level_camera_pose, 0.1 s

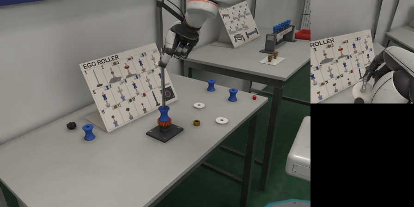R 5 328 978, -47 88 3, 10 2 99, 27, tips 23 32 155, 24 97 157, 9 64 89, -14 62 80, -31 59 72. Base. Camera 617, -2 44 90, 100 5 0
R501582495453588503510502599027t500500500i500500500m500500500r500500500l500500500 B500500500

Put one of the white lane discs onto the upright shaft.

R501592495453588503510502599012t500509498i501492497l501500500
